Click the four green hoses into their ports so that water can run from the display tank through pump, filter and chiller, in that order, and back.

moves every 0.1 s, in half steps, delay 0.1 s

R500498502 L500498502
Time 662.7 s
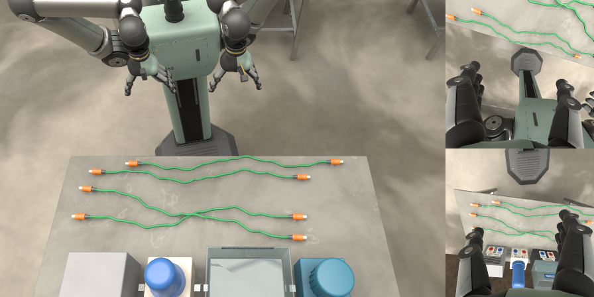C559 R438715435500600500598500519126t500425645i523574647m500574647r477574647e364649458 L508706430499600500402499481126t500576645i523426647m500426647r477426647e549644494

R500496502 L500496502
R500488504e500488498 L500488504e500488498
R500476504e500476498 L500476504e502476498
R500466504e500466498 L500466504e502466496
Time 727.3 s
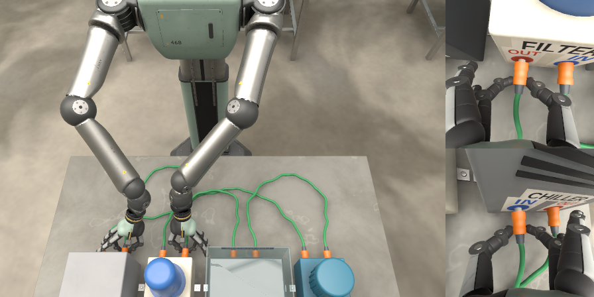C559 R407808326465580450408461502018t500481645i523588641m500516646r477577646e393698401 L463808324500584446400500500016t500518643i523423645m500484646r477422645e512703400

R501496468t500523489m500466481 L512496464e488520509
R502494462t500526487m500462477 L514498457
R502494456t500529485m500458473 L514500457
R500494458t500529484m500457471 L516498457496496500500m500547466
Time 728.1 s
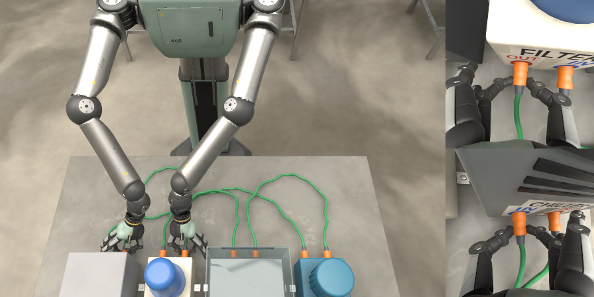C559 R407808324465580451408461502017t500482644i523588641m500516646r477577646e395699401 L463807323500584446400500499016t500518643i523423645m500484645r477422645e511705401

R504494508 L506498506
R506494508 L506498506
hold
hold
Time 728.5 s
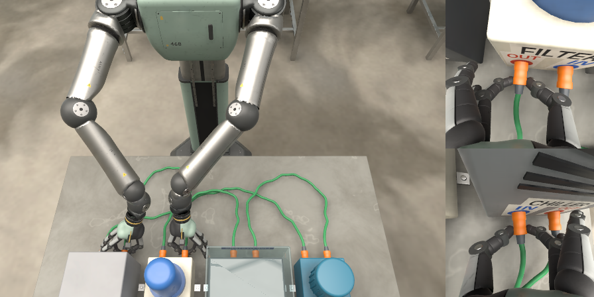C559 R407808325465579450408461503017t500482644i523588641m500517646r477577646e393698401 L463807323501584446400500499016t500518643i523423645m500484645r477422645e513704400

R506494504t500523489m500464480 L506498502t500475488m500539477
R506496502t500508497m500486495 Lt500491497m500515495
Rt500499500m500500501 L504498500t500501500m500500501
R506496502m500500499
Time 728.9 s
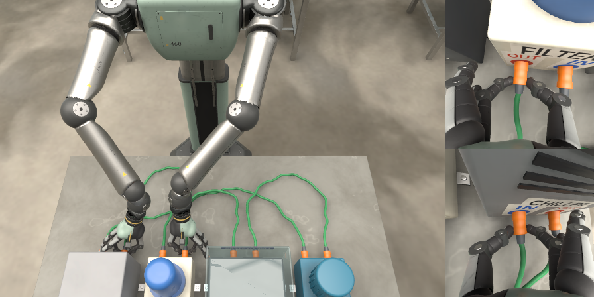C559 R407808325465579450408461503019t500481644i523588641m500518647r477577646e393698401 L463807323501584446400500499019t500520644i523423645m500483646r477422645e513704400

Rm500500499 Lm500500499
R504494502t500499500m500499499 L502496502t500500499m500500499
R508478508t500497500m500500499 L502482508t500502499m500498499
R511460517t500493500i500505497m500505499r500509496 L503464514t500506500i500492496m500493500r500492496
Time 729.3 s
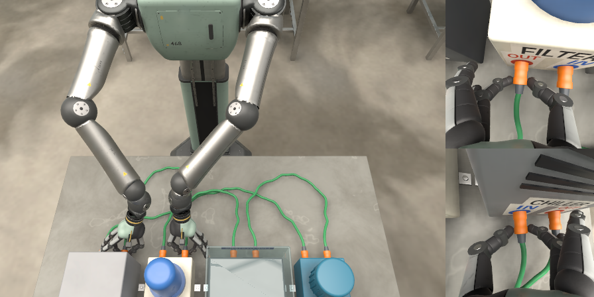C559 R408806325465579450408461503023t500480644i523588641m500520647r477577646e392697401 L463806323501584446400500499023t500521643i523423645m500481646r477422645e514703400

R515442527i500506496m500506500r500514492 L503448524t500507501i500486492m500491500r500485491
R514432535500502496500t500495500i500511492r500514492 L503438532t500505501i500486492m500494500r500484490
R508428544501502486500t500497501r500513491 L502432538502500500500i500487492r500485490
R500430552501500478500t500498501i500505496m500501500r500512492 L502434544504500500500t500501501i500490493r500489492
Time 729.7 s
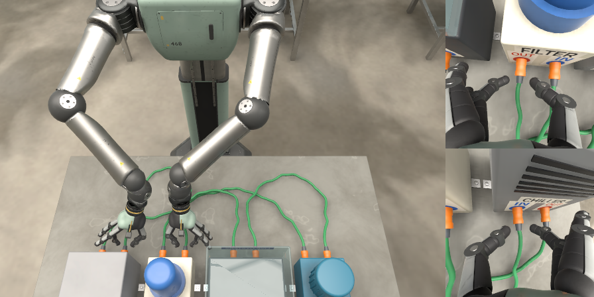C559 R410795330467580450407464503034t500474644i523595636m500526646r477590638e387691401 L463796328500584445400500499035t500527644i523410638m500474646r477407637e519696396

R490436556503500472500i500504497r500510493 L502434554506500500500i500491494m500500501
R487442558503500468500i500504497r500506495 L501436562508500498500i500493495r500496497
R488446556503500468500i500504496 L503442560508500498500
R490452550503500470500i500504497r500502498 L504452554508500500500i500498498
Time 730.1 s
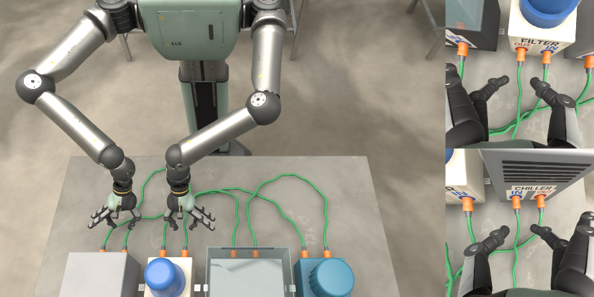C559 R408781344488586451401487503036t500473645i523599632m500526646r477599632e362679413 L463781342501586450400500499036t500528645i523398630m500474647r477398629e527685393

R492466538503500476500i500504496 L504462540506500500500
R497476526501500484500 L505474528
R501486514i500502498r500504496 L503486514i500497497
hold
